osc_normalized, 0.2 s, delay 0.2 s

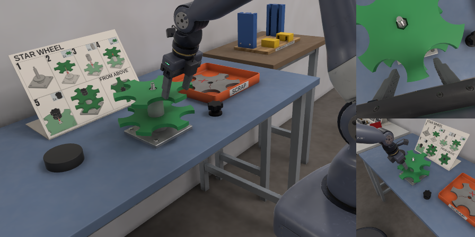R 565 105 166, 37 5 -93, 15 -99 0, 72. Base. Camera -202 621 519, 75 -50 -43, -59 -80 -9

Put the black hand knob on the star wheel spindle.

[0.012, -0.286, -0.015, -0.005, 0.104, -0.077, -0.30, 0.000, 0.000, 0.000]
